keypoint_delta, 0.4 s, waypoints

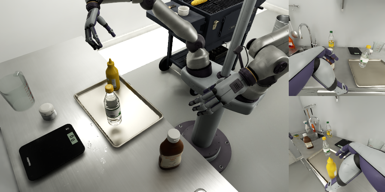R -186 534 889, 54 79 -30, -49 0 -87, 96, tips 17 -5 137, 28 108 138, 6 107 138, -17 108 134. L 197 552 521, -56 78 29, 59 13 80, 88, tips 17 1 137, 27 -103 138, 5 -104 138, -17 -105 134. Camera 768, -1 72 70, 100 1 0

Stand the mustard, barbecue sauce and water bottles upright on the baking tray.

R517462528504500504500500496t500499500i500500500m500500500r500500500 L514534465448475502474464476t500500500i500500500m500500500r500500500
